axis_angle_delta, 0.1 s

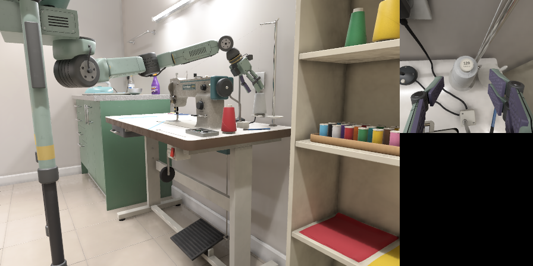R 971 -83 939, 56 -14 -82, -9 -99 11, 72. Base. Camera 73 -1020 923, 53 83 -15, 84 -54 -1

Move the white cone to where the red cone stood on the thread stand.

position: 2.5 -0.1 -3.3; rotation: 0.48 -0.86 -0.15 0.1
base: 0.0 0.0 0.0
